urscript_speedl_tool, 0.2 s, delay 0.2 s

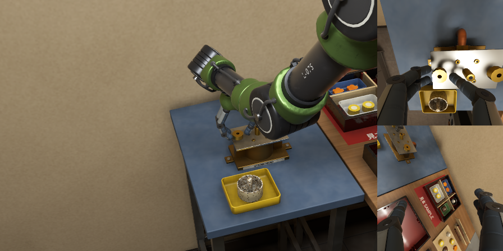R 402 654 1007, -27 75 61, 18 -58 79, 126, tips 0 -75 146, 12 74 147, -12 74 147. L 38 866 1021, -3 100 0, 100 3 8, 34, tips 0 26 146, 12 -25 147, -12 -25 146. Base. Camera 965, -7 63 77, 99 11 0

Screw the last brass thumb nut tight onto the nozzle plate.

speedl(in_tool([0.000, 0.000, 0.000, 0.00, 0.00, 0.00]), a=5) # right
rq_move(0) # right
set_thumb([0.000, 0.000, 0.000]) # right
set_index([0.000, 0.000, 0.000]) # right
set_middle([0.000, 0.000, 0.000]) # right
speedl(in_tool([0.000, 0.000, 0.005, 0.01, -0.03, -2.14]), a=5) # left
rq_move(205) # left
set_thumb([0.000, -0.020, 0.000]) # left
set_index([0.000, 0.021, 0.000]) # left
set_middle([0.000, 0.026, 0.000]) # left
set_base([0.000, 0.000, 0.00])
